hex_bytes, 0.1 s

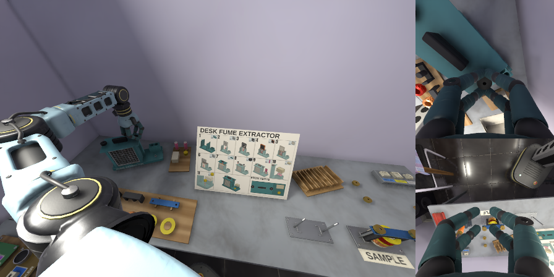R 625 303 -67, 0 100 -1, -98 0 20, 15, tips 19 -16 131, 19 16 131, -19 16 131, -19 -15 131. L -363 459 526, 0 100 0, 48 0 88, 0, tips 19 6 130, 19 -6 130, -19 -6 130, -19 5 130. Base. Head 36 42. Camera 626, 0 67 74, 100 0 0

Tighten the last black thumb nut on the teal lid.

800800800800800800DCB800800800800800800800800800800800800800800800802803AB8FFF800800800800800800800800800800800800800800800800800
